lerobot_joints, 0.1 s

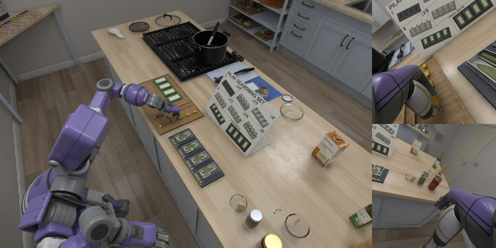R joints 154 73 -77 122 -86 99 -130, 414 -270 1171, 0 0 -100, 100 0 0, 96, tips 15 -12 123, 21 106 124, 4 106 125, -13 107 122. L joints 110 93 -80 118 59 -70 60, 460 453 937, 0 0 -100, -87 -50 0, 11, tips 15 -28 124, 15 -63 125, 6 -43 73, -10 -40 65. Torso joints 368. Base. Camera 539 -464 1953, 0 66 -75, 100 0 0
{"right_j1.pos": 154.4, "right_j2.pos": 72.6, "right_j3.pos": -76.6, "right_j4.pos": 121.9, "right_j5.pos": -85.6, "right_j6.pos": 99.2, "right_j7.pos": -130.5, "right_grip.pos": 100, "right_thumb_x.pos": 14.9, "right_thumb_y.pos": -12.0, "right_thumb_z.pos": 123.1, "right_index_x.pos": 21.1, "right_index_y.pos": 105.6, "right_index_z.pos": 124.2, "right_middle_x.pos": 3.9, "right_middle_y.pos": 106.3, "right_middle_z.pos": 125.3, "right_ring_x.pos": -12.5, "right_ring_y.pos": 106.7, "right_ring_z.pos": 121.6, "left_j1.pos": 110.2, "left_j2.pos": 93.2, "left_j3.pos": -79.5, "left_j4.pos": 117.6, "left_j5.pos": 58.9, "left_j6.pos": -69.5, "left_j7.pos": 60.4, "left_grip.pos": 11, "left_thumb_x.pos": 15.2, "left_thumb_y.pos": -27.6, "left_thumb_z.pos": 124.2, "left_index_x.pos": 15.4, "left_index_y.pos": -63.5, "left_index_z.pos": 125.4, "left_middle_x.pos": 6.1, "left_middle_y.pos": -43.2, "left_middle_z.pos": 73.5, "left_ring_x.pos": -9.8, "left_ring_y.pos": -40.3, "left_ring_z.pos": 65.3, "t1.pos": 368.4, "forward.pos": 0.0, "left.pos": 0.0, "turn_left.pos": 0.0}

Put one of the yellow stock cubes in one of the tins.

{"right_j1.pos": 154.4, "right_j2.pos": 72.7, "right_j3.pos": -76.6, "right_j4.pos": 121.9, "right_j5.pos": -85.6, "right_j6.pos": 99.2, "right_j7.pos": -130.5, "right_grip.pos": 100, "right_thumb_x.pos": 14.9, "right_thumb_y.pos": -12.0, "right_thumb_z.pos": 123.1, "right_index_x.pos": 21.1, "right_index_y.pos": 105.6, "right_index_z.pos": 124.3, "right_middle_x.pos": 3.9, "right_middle_y.pos": 106.3, "right_middle_z.pos": 125.3, "right_ring_x.pos": -12.6, "right_ring_y.pos": 106.7, "right_ring_z.pos": 121.6, "left_j1.pos": 110.4, "left_j2.pos": 93.2, "left_j3.pos": -79.3, "left_j4.pos": 117.6, "left_j5.pos": 59.1, "left_j6.pos": -69.8, "left_j7.pos": 60.2, "left_grip.pos": 0, "left_thumb_x.pos": 15.2, "left_thumb_y.pos": -33.6, "left_thumb_z.pos": 123.3, "left_index_x.pos": 15.6, "left_index_y.pos": -57.9, "left_index_z.pos": 124.0, "left_middle_x.pos": 6.1, "left_middle_y.pos": -43.2, "left_middle_z.pos": 71.0, "left_ring_x.pos": -9.8, "left_ring_y.pos": -40.3, "left_ring_z.pos": 62.8, "t1.pos": 368.4, "forward.pos": -0.1, "left.pos": 0.0, "turn_left.pos": 0.0}
